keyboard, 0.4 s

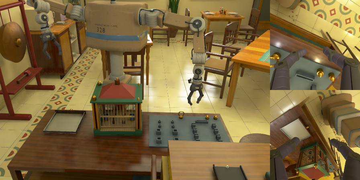R -535 494 1436, 20 97 -14, 56 0 83, 69, tips 0 -43 146, 0 42 147. L 388 784 1303, 1 100 -1, 91 0 42, 36, tips 0 26 146, 0 -26 147. Base. Camera 854, 0 47 88, 100 1 0

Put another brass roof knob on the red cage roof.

R> a4 f1 w1 L> a3 r2 w1 x1 B -10 32 -2.5
